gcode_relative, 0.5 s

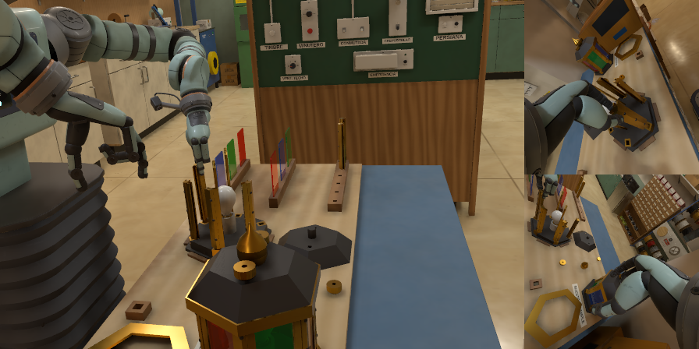R 410 -250 289, 0 0 -100, 80 60 0, 40, tips 13 3 104, 13 75 105, 5 37 62. L 371 132 156, -1 0 -100, -49 87 0, 0, tips 13 -29 104, 14 -45 106, 6 -38 53. Base. Camera 731 -760 491, -24 91 -35, 97 22 -8

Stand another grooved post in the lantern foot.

T1 G91 G1 X0.0 Y0.0 Z0.0 A0.0 B0.0 C0.0 S40.4
T2 G91 G1 X1.6 Y3.6 Z-9.9
